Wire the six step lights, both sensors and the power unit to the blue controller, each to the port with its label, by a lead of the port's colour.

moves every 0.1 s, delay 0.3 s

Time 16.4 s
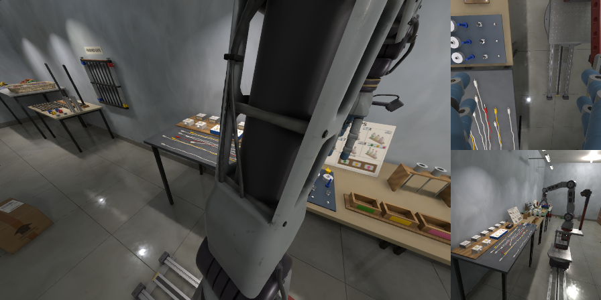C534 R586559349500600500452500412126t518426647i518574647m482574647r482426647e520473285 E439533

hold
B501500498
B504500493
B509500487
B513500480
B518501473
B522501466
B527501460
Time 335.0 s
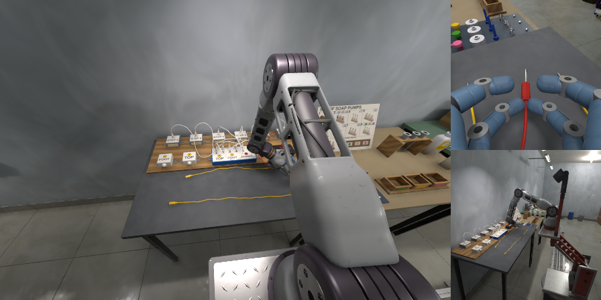C545 R590655367582550473469500405023t518481631i518519630m482508644r482491644e542535349 E494545

R498498503503498502500
R496495506507496504500
R494492508512495507500
R491491509514495509500
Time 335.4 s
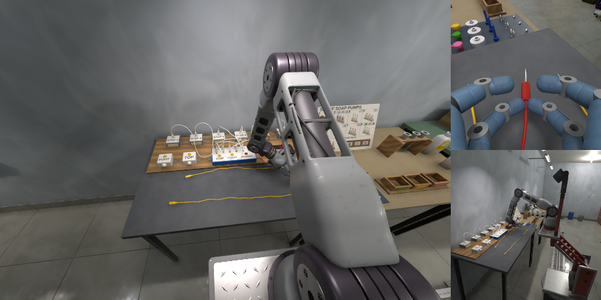C545 R590654367582552475470501405023t518481631i518519630m482508644r482491644e542534348 E494545

R489490508514495510500
R487491509514495511500
R485491508513496512500
R483492508512496513500
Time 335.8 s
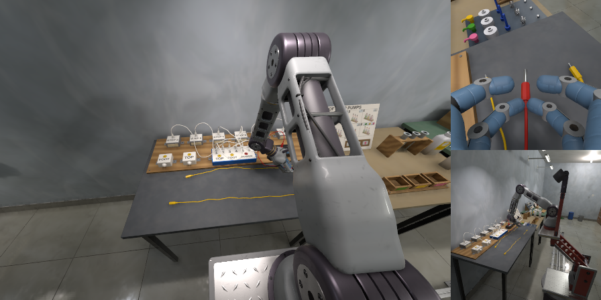C545 R586651371576564492476516404023t518481631i518519630m482508644r482491644e542522342 E494545

R481493508512496514500
R480493507511497514500
R479494508510498515500
R478494508510498516500
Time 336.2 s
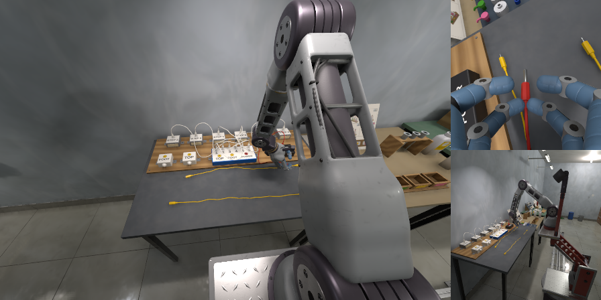C545 R579648375562578510478530407023t518481631i518519630m482508644r482491644e543511335 E494545

R477494508509498516500
R476493508508499517500
R476493510507499517500
R476492510506499517500
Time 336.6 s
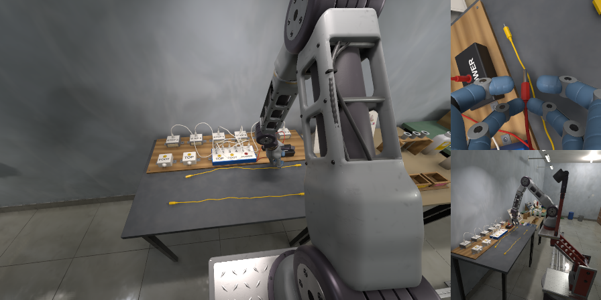C545 R568645379543587524473538412023t518481631i518519630m482508644r482491644e544503329 E494545

R476493512505500518500
R478492513504500517500
R484494511503500513500
R491496507502500508500
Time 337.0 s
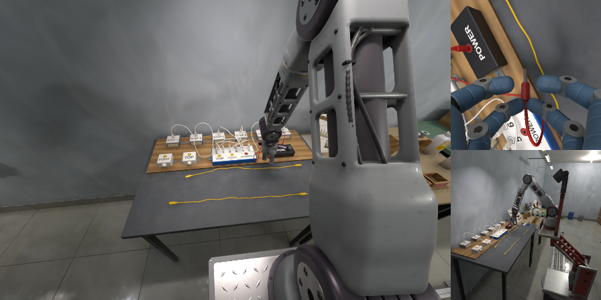C545 R557642384519593532463537415023t518481631i518519630m482508644r482491644e547498324 E494545

R494497506501500506500
R494497505501500506500
R495497506501500505500
R495497507501500505500
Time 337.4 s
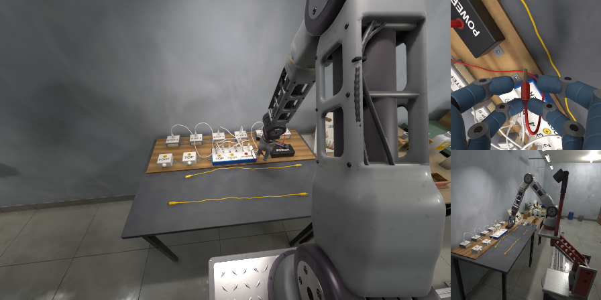C545 R551640387506593535458534416023t518481631i518519630m482508644r482491644e548497323 E494545

R494497507501500506500
R490494511500500511500
R486490517499500516500
R486487518498500518500
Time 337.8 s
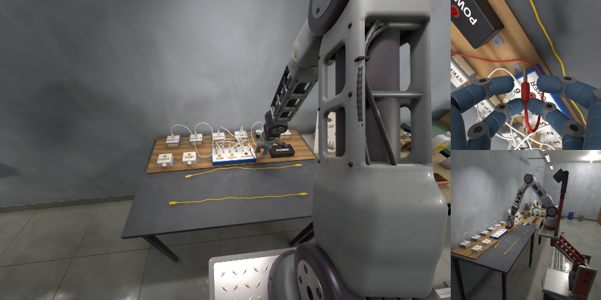C545 R548639390498593537455532417023t518481631i518519630m482508644r482491644e550497323 E494545

R488486516497500518500
R490489512495500517500
R491496509494499516500
R491510507495499512500
